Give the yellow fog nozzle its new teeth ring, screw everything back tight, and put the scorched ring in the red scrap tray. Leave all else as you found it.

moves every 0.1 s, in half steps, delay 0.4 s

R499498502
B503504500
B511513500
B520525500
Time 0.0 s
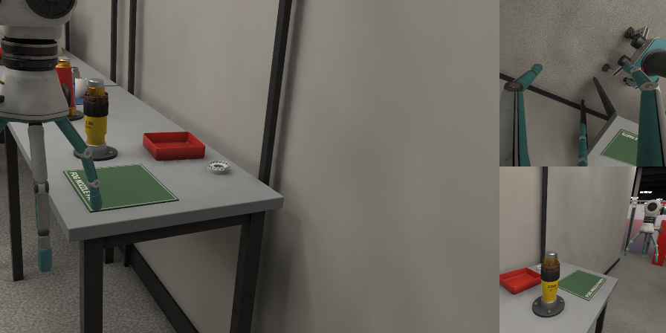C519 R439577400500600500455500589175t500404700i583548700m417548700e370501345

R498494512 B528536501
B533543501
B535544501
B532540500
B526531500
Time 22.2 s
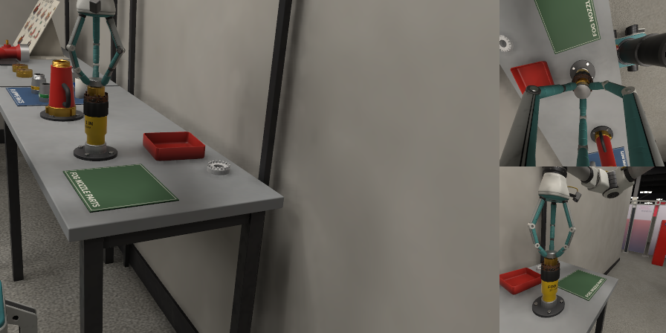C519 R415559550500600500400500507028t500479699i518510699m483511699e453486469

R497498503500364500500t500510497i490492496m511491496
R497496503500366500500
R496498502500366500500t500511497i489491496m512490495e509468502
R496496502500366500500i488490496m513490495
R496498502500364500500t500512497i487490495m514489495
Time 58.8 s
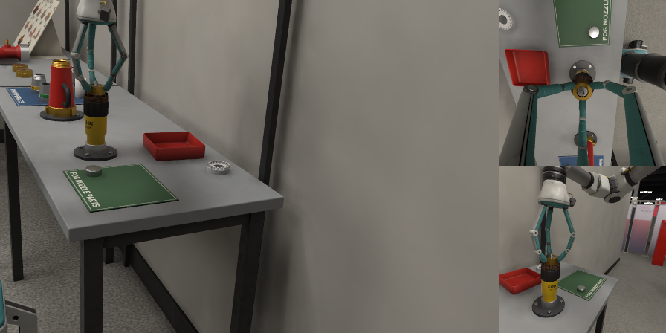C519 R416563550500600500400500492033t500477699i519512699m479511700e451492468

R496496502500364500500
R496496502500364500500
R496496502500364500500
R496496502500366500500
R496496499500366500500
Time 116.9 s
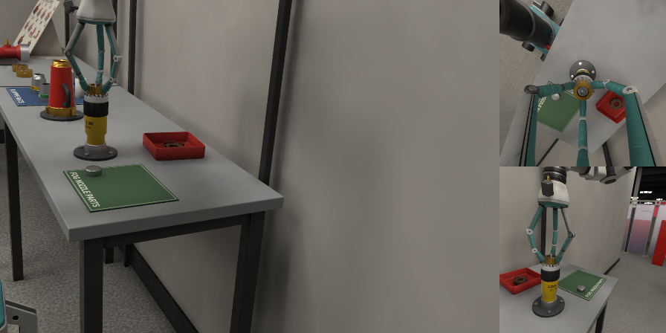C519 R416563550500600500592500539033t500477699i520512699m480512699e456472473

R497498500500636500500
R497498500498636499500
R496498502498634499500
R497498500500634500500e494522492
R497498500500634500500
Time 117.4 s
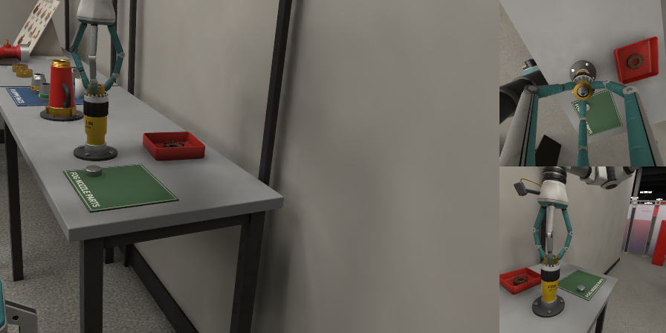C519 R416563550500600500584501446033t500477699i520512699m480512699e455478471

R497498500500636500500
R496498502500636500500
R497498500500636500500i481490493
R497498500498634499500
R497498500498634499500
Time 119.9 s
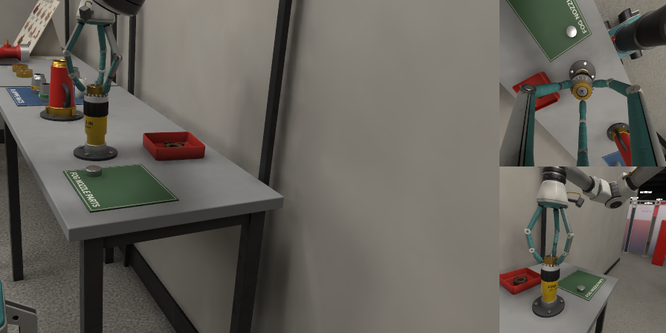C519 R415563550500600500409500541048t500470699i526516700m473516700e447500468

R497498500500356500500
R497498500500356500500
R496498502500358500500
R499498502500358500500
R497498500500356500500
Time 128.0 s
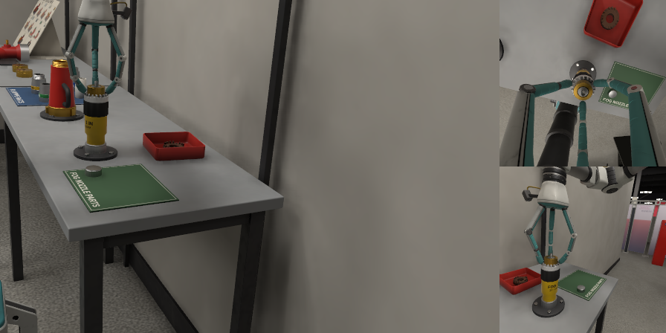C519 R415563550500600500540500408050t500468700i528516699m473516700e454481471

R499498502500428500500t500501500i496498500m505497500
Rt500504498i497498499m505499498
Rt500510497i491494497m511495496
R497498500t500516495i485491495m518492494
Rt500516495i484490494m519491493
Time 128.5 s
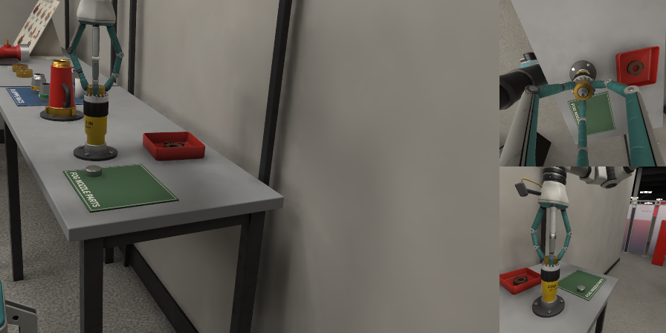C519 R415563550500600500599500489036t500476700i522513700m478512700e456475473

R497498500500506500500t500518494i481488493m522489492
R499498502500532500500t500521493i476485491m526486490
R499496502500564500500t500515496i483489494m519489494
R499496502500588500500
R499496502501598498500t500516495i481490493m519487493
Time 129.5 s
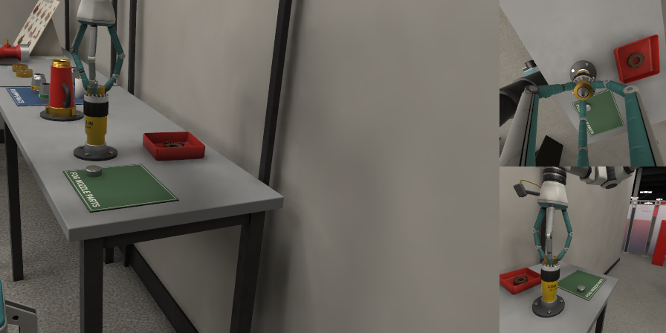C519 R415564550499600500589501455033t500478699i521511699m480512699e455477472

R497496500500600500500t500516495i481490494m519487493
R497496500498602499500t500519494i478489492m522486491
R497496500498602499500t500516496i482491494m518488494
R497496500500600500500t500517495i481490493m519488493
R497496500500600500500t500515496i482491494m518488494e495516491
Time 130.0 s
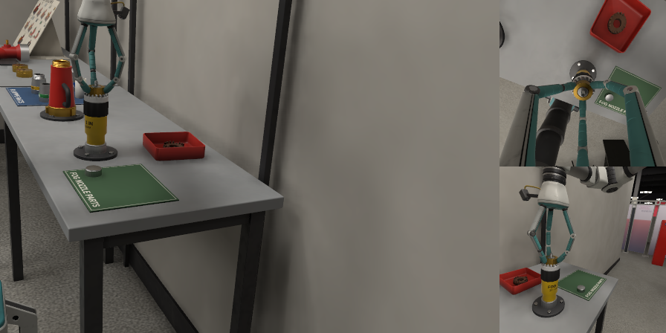C519 R415564550499600500537500407033t500478699i521511699m480511699e454482470

R496496499500600500500
R497496500500600500500
R497496500498600499500t500518495i480489493m521487492
R496496499498600499500t500515495i482491494m518488493
R496496499500602500500t500517495i481490493m519487492
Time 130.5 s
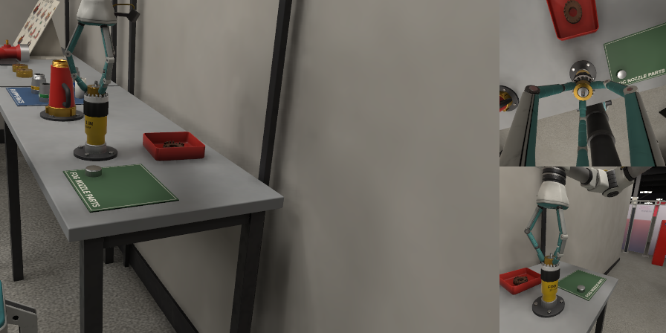C519 R416564550500600500465500406033t500478699i521512699m480511699e453487469

R496496499500602500500t500518494i478490492m521484491
R497496500500602500500t500521494i474490491m522482491
R496496499498598499500t500522493i471491490m522480490
R497498500500486500500i470493490m521478490
Rt500521493m519476490
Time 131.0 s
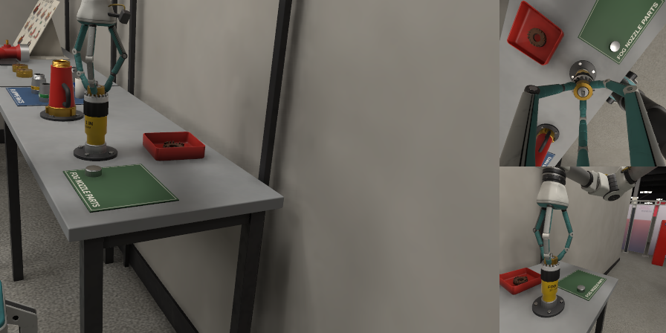C519 R416564550500600500408500460033t500478699i522510699m481513699e450493468

Ri469496490m518475490
Ri472491490m522478489
hold
R495498503500502500500
R495498503500512500500
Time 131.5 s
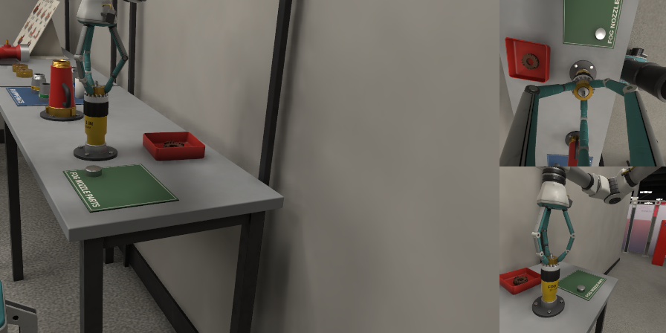C519 R416564550500600500402500482033t500478699i521510699m481513699e450494468

R495498503500522500500
R495498503498530499500
R495498503498534499500
R495498503500534500500
R496498502500534500500i471494490m522476489
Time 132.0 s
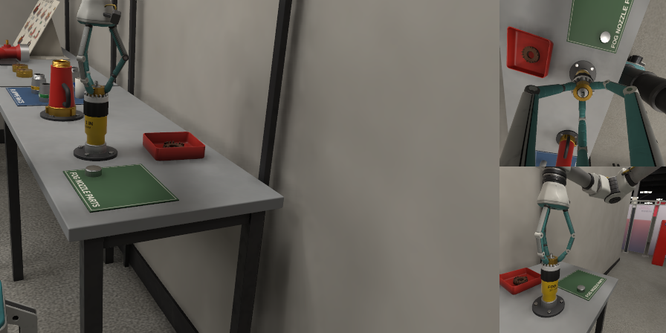C519 R416564550500600500403500477033t500478699i519512699m479511699e450494468

R497498500500524500500i470496490m520475490
Ri469498491m518473490
R496498499500508500500
Ri467500490m517471489
hold
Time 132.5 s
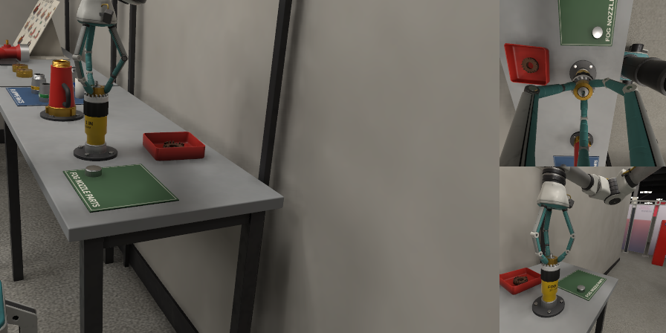C519 R416564550500600500400500498033t500478699i523508699m483514699e449495468

Ri467501490m516470489
R496498499500494500500
R497498500500478500500i467503490m516469489
R497498500500462500500t500511497i485497496m511488496
R497498500500454500500t500501500i501499500m501501500
R496498502500460500500t500499500i502498500m501502500
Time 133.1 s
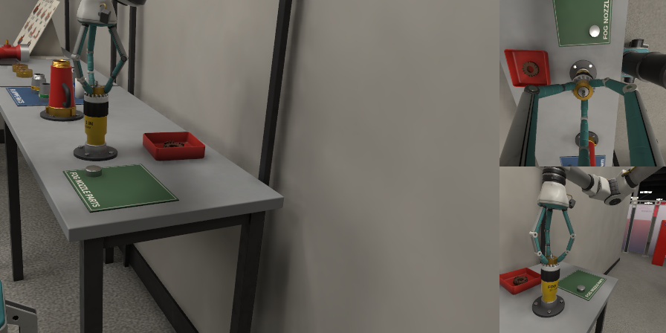C519 R416564550500600500400500503033t500478699i523508699m483514699e449496468

R496498502500474500500t500498500i503498500m501502500
Rt500498500i502499500m500502500
Rt500498500i502500500m499502500
Rt500491500i507505500m491504500
Rt500490500i507507500m490503500
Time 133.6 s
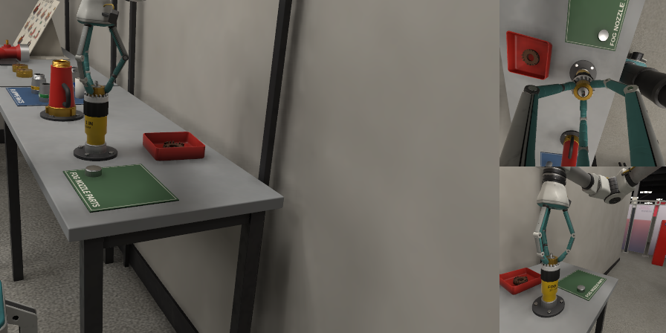C519 R416564550500600500402500478036t500476699i523510699m480514699e450494468

Ri504507500m491502500
Rm496500500
R498498499
hold
hold
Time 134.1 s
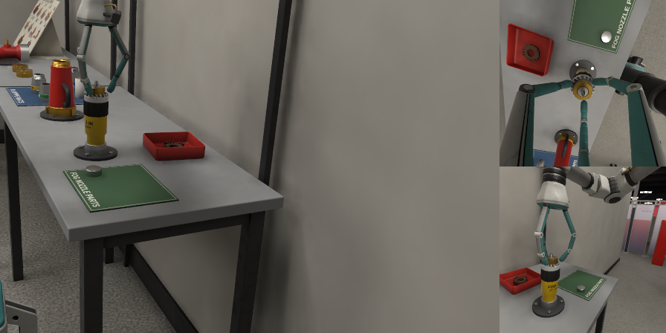C519 R416564550500600500404500473053t500467699i530514699m473518700e450494468

hold
R497478500498486499500
R498456499498466499500t500502500i498499500m502499500
R502436488500438500500t500505499i494497499m506496499
R504434470500414500500t500502500i498500500m501499500
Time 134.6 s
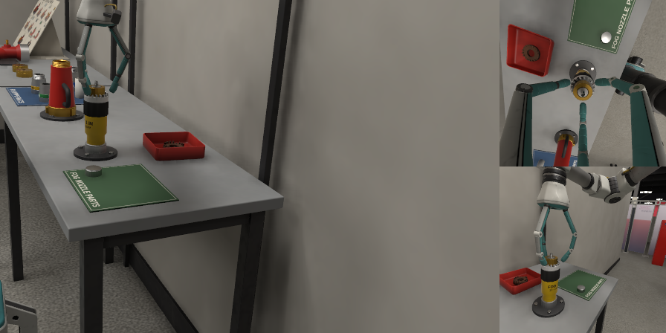C519 R416564550500600500404500473058t500464699i531517699m470518700e450494468

R513448435500398500500t500505500i493496499m507496499
R520472402500390500500t500499501i502501501m498501501
R525506383500388500500m498501500
R527538381500388500500
R522580396498388499500e480492381
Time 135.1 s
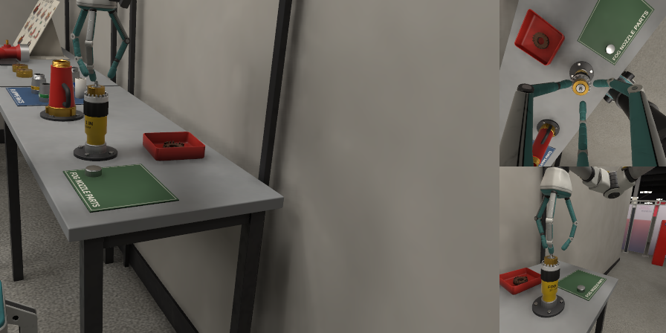C519 R417553545500600500425500434050t500468699i527516699m473516699e453485464

R517612418498388499500e476506407
R512628439498388499500e477516437
R509626455500388500500e481520458
R506610468500388500500e487516476
R504592477500390500500
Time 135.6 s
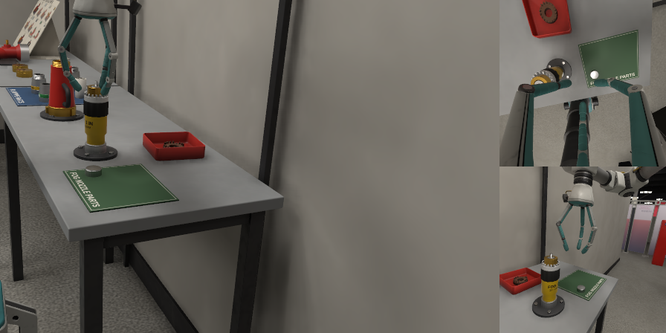C519 R422563523500600501496501400053t500467700i529516700m471517699e451481439

R500568487500408500500
R500550494500432500500
R498528499500460500500
hold
hold
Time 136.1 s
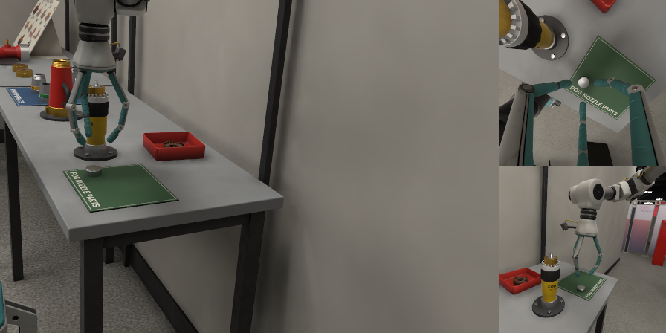C519 R424586515500600500568500427053t500467700i529516700m471517699e449485435

hold
hold
R497516500
R496534499
R496548499
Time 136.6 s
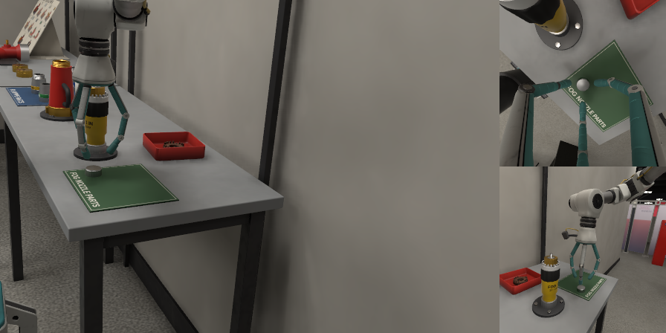C519 R424590515500600500580500440053t500467700i529516700m471517699e449486436

R497548500t500503500i497499500m502499500
R497542500t500505500i495497500m504498500
R497532500
R497518500t500503499i497498499m503498499
R497508500t500507498i491495498m508495498
Rt500500501i501500500m501499500
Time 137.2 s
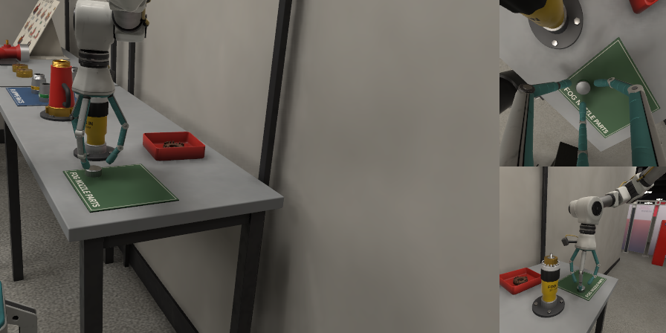C519 R424598515499600500580500440051t500469700i527516700m472516699e448490437

Rt500498501i502501501
hold
Rm498501501
Rt500506500i495498500m503498501
Rt500505500
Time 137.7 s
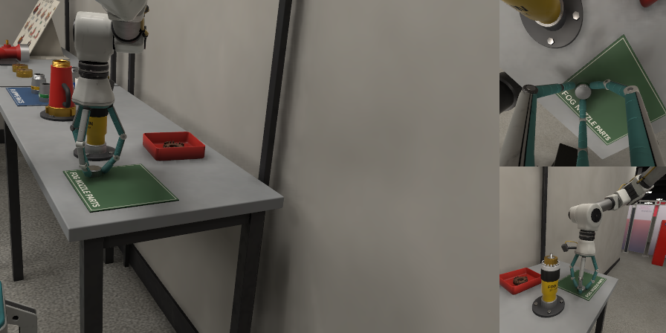C519 R424601515500600500580500440034t500476699i520511698m479512698e447491438

Rt500505500i495497500m505497500
Rt500505500i496497500m505497500
Rt500505500i495497500m505497500
Rt500502499i497498499m503498499
Rt500507497i490494496m510494496
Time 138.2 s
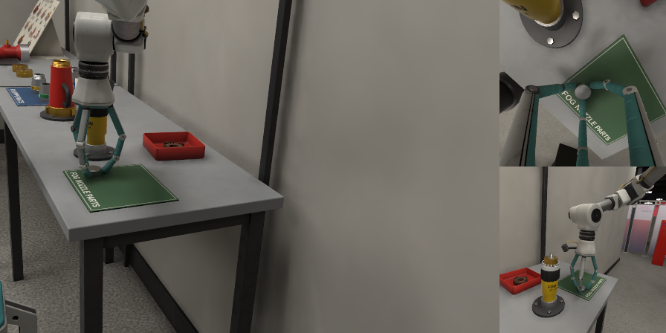C519 R424601515500600500580500440033t500477700i519512700m479512700e447491437

Rt500512495i484491493m516491493
R497488500t500514495i482490493m519490493
R496468502t500513496
R496434505501486498500
R494400510501464498500
R493370518500432500500i483491494e526424503
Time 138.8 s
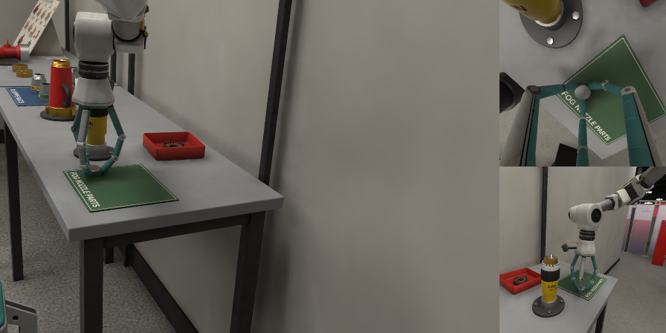C519 R424601515500600500580500440028t500480699i517510699m481511699e447491437

R492352528498404499500
R489342538498384499500
R484342547497374500500
R480358564497372500500
R475384586497370500500
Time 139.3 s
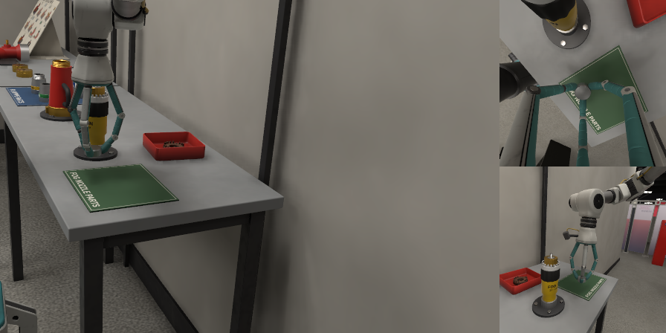C519 R424584517500600501592500461027t500481698i517510699m482511699e451480438

R471418603499370502500t500512497i482492494m518488493
R470450611500370500500e512468617
R471478603500370500500e505478609
R475500589500370500500
R480516564500384500500
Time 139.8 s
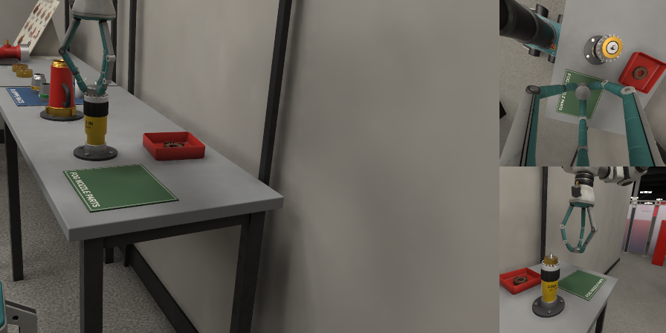C519 R421555529500600500587500548027t500481698i517510699m482511699e457464453

R488524539501408498500
R492522519501438498500
R496514507m518490494
R497506503500486500500
hold
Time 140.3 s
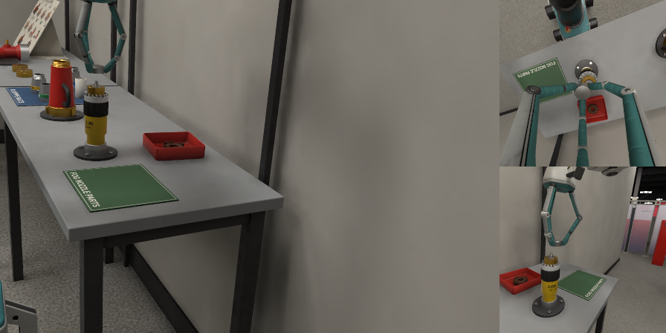C519 R416552548500600500516500599027t500480699i517510699m481510699e457462473

hold
hold
hold
R496502502
R494506500
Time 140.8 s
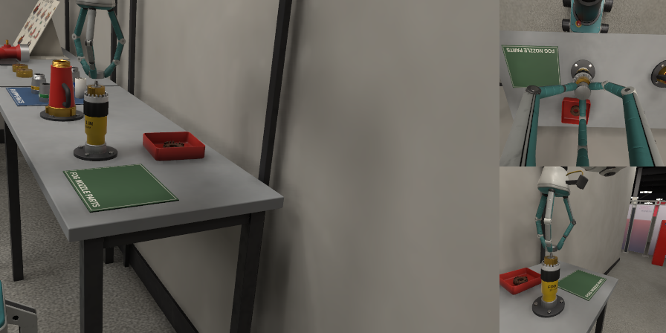C519 R416555550500600500495500600027t500481699i517510699m481511699e457463474

R494510500m519490493
R496510502
R497510500
R497510500
R497510500
R497510500
hold
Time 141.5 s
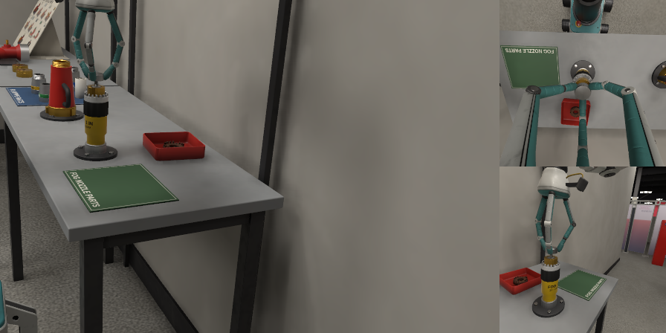C519 R415556550500600500495500600027t500481699i517510699m481511699e457464474

R497504500
hold
hold
R496502502500524500500
R496502502500550500500
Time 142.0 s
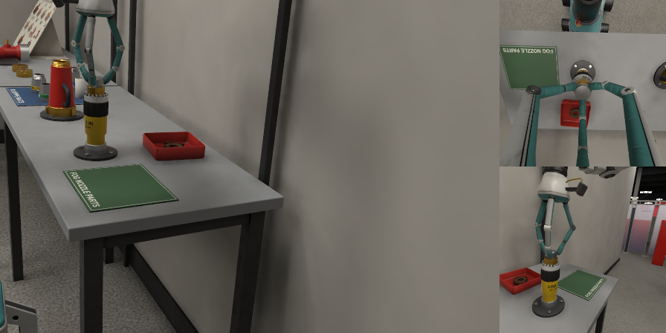C519 R415559550500600500495500600027t500481699i517510699m481511699e457465475

R496502502500584500500
R496502502500610500500
R496502502500628500500
R497502503500634500500
R497502503500636500500e499522489
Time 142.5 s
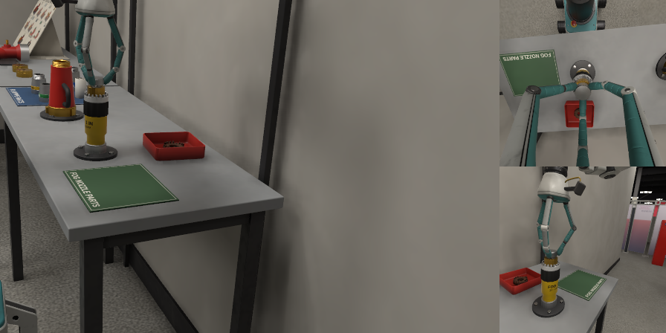C519 R415559550500600500511500599027t500481699i517510699m482511699e457466474

R497502503500638500500
R499502502500638500500
R499502502502638501500
R499502502502636501500
R497502500500636500500
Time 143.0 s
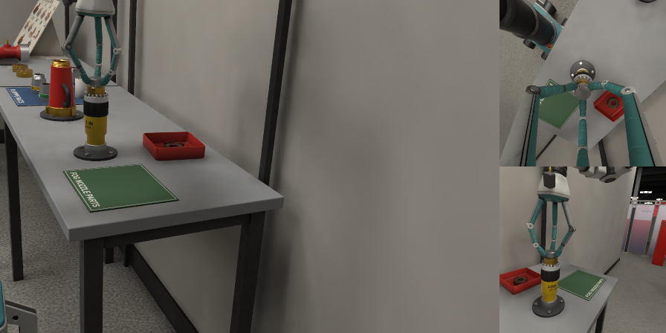C519 R415559550500600500585500552027t500481699i517510699m482511699e456470474

R497502500500638500500
R497502500500638500500t500511497i481493494m518488493e495522491
R497504500500638500500
R498502499500636500500
R498502499500636500500
